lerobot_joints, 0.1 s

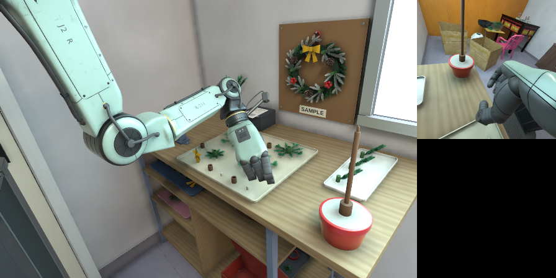R joints -14 3 91 -40 -109 137, 482 -60 103, 28 -19 -94, -57 -82 0, 25, tips 22 24 129, 23 84 130, 8 53 90, -13 48 80. Torso joints 833. Camera 73 -480 521, 44 78 -44, 84 -54 -12
{"j1.pos": -13.8, "j2.pos": 3.3, "j3.pos": 91.2, "j4.pos": -39.7, "j5.pos": -109.0, "j6.pos": 136.7, "grip.pos": 22, "thumb_x.pos": 22.2, "thumb_y.pos": 23.8, "thumb_z.pos": 129.3, "index_x.pos": 22.6, "index_y.pos": 84.0, "index_z.pos": 130.3, "middle_x.pos": 7.6, "middle_y.pos": 52.5, "middle_z.pos": 89.8, "ring_x.pos": -13.3, "ring_y.pos": 48.5, "ring_z.pos": 79.6, "t1.pos": 832.6}

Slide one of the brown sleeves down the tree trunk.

{"j1.pos": -18.1, "j2.pos": 2.1, "j3.pos": 91.9, "j4.pos": -39.1, "j5.pos": -108.8, "j6.pos": 136.6, "grip.pos": 15, "thumb_x.pos": 22.2, "thumb_y.pos": 30.8, "thumb_z.pos": 129.3, "index_x.pos": 23.1, "index_y.pos": 82.4, "index_z.pos": 130.5, "middle_x.pos": 7.4, "middle_y.pos": 52.0, "middle_z.pos": 90.1, "ring_x.pos": -13.2, "ring_y.pos": 48.5, "ring_z.pos": 79.7, "t1.pos": 832.6}
